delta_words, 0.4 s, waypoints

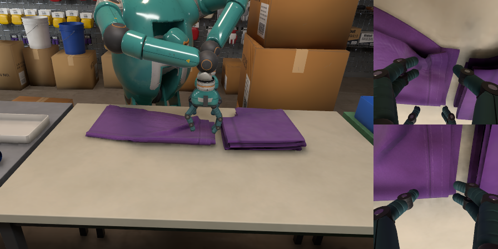R 72 473 903, 1 100 0, 100 -1 -2, 57, tips 0 -38 145, 12 37 147, -12 37 147. L 80 471 1044, -5 99 -10, 100 5 -2, 57, tips 0 38 145, 12 -36 146, -12 -36 146. Base. Camera 533, 1 46 89, 100 -3 0

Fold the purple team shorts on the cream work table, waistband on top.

R down 37 open 1t500500500i500500500m500500500 L down 40 near 1 tipleft 1 open 1t500500500i500500500m500500500
